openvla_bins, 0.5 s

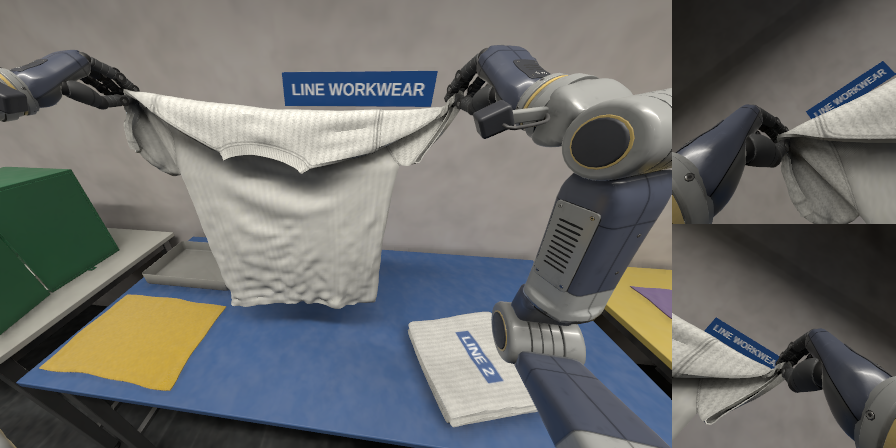R 201 -205 380, -15 -9 99, -7 -99 -10, 0, tips 11 52 119, 21 58 126, 3 61 126, -12 53 122, -28 54 109. L -397 -237 436, 27 2 96, -16 99 3, 0, tips 17 -53 119, 23 -62 127, 4 -56 125, -13 -50 122, -27 -53 109. Base. Head 6 30. Camera 746, 0 -86 -50

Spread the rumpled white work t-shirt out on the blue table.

128 128 128 128 128 128 0 128 128 128 128 128 128 128 128 128 128 128 128 128 128 128 128 128 128 128 128 128 0 128 128 128 128 128 128 128 128 128 128 128 128 128 128 128 128 128 128 128 128
